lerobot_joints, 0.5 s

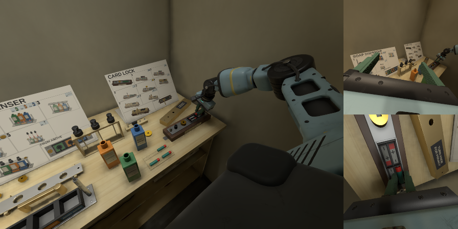R joints -50 121 39 67 -64 43 -94, 574 -569 61, 29 0 -96, 96 0 29, 19. L joints 43 51 18 133 -96 56 -9, 474 284 421, 76 -65 -7, -65 -75 -14, 110. Torso joints 425. Base. Head -38 40. Camera 172 -52 563, 61 -47 -64, -61 -79 0
{"right_j1.pos": -50.3, "right_j2.pos": 120.6, "right_j3.pos": 39.5, "right_j4.pos": 66.7, "right_j5.pos": -63.9, "right_j6.pos": 43.2, "right_j7.pos": -93.6, "right_grip.pos": 17, "left_j1.pos": 43.2, "left_j2.pos": 50.8, "left_j3.pos": 17.7, "left_j4.pos": 132.8, "left_j5.pos": -96.5, "left_j6.pos": 56.3, "left_j7.pos": -8.7, "left_grip.pos": 100, "t1.pos": 424.6, "forward.pos": 0.0, "left.pos": 0.0, "turn_left.pos": 0.0, "pan.pos": -37.7, "tilt.pos": 39.7}

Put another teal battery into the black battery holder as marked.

{"right_j1.pos": -40.8, "right_j2.pos": 116.9, "right_j3.pos": 38.5, "right_j4.pos": 72.2, "right_j5.pos": -68.8, "right_j6.pos": 49.6, "right_j7.pos": -90.3, "right_grip.pos": 17, "left_j1.pos": 43.4, "left_j2.pos": 50.9, "left_j3.pos": 17.6, "left_j4.pos": 132.8, "left_j5.pos": -96.5, "left_j6.pos": 56.3, "left_j7.pos": -8.6, "left_grip.pos": 100, "t1.pos": 424.1, "forward.pos": 0.0, "left.pos": 0.2, "turn_left.pos": 0.0, "pan.pos": -37.6, "tilt.pos": 39.7}
